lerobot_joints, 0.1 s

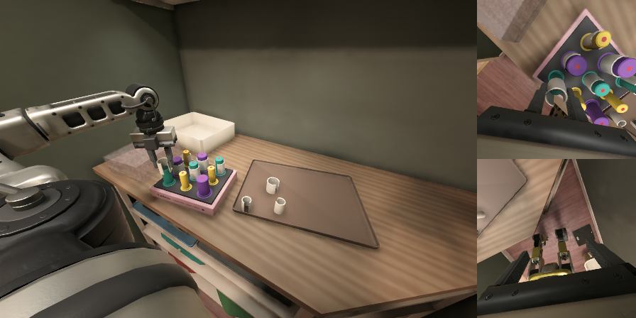R joints 123 41 -88 118 -57 98 -100, 317 -126 270, 0 0 -100, 0 -100 0, 110. L joints 84 113 -78 110 -86 95 49, 238 537 130, 0 1 -100, 78 -63 0, 36. Torso joints 402. Base. Head 44 34. Camera 103 61 435, 60 58 -56, 70 -72 0
{"right_j1.pos": 122.9, "right_j2.pos": 40.8, "right_j3.pos": -88.4, "right_j4.pos": 117.6, "right_j5.pos": -56.9, "right_j6.pos": 98.3, "right_j7.pos": -100.4, "right_grip.pos": 100, "left_j1.pos": 84.2, "left_j2.pos": 113.1, "left_j3.pos": -78.2, "left_j4.pos": 110.3, "left_j5.pos": -86.1, "left_j6.pos": 95.1, "left_j7.pos": 48.6, "left_grip.pos": 33, "t1.pos": 402.5, "forward.pos": 0.0, "left.pos": 0.0, "turn_left.pos": 0.0, "pan.pos": 44.1, "tilt.pos": 33.9}

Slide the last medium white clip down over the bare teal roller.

{"right_j1.pos": 122.8, "right_j2.pos": 40.7, "right_j3.pos": -88.5, "right_j4.pos": 117.6, "right_j5.pos": -57.0, "right_j6.pos": 98.3, "right_j7.pos": -100.4, "right_grip.pos": 100, "left_j1.pos": 83.3, "left_j2.pos": 113.3, "left_j3.pos": -83.1, "left_j4.pos": 110.8, "left_j5.pos": -87.6, "left_j6.pos": 89.7, "left_j7.pos": 48.5, "left_grip.pos": 30, "t1.pos": 403.3, "forward.pos": 0.0, "left.pos": 0.0, "turn_left.pos": 0.0, "pan.pos": 44.1, "tilt.pos": 33.9}
